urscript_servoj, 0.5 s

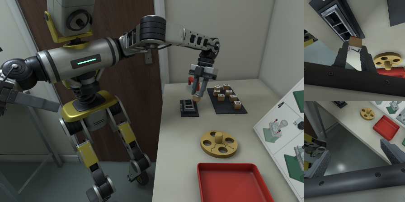R joints 45 54 -5 121 -69 92 -46, 370 -183 270, 19 77 -61, 93 6 36, 110. L joints 109 -13 112 107 80 94 8, 371 356 89, 5 -42 -91, 99 11 0, 27. Torso joints 334. Camera 802 -188 452, -72 49 -49, 61 78 -11
servoj([0.7768, 0.9442, -0.0908, 2.1071, -1.2065, 1.6006, -0.8031]) # right
rq_move(0) # right
servoj([1.9025, -0.2256, 1.9465, 1.8605, 1.3929, 1.6338, 0.1414]) # left
rq_move(193) # left
set_torso([0.334])

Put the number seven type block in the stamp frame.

servoj([0.7713, 0.9448, -0.0883, 2.1087, -1.2075, 1.5991, -0.8053]) # right
servoj([1.9342, -0.3048, 1.9649, 2.0738, 1.5461, 1.5759, 0.3609]) # left
rq_move(213) # left
set_torso([0.335])
